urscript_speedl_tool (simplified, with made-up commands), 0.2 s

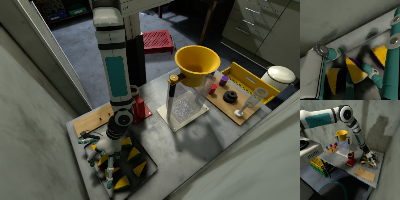R -229 629 145, -48 75 -45, 55 66 51, 52, tips 0 -33 147, 110 -36 131, 21 27 147, -21 28 147, -113 -37 129. Camera 673, -3 81 58, 100 3 0

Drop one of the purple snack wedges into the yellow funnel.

speedl(in_tool([0.001, -0.024, -0.029, 0.00, 0.00, 0.00]), a=5)
rq_move(175)
set_thumb([0.000, 0.000, 0.000])
set_index([0.000, 0.000, 0.000])
set_middle([0.000, 0.000, 0.000])
set_ring([0.000, 0.000, 0.000])
set_little([0.000, 0.000, 0.000])
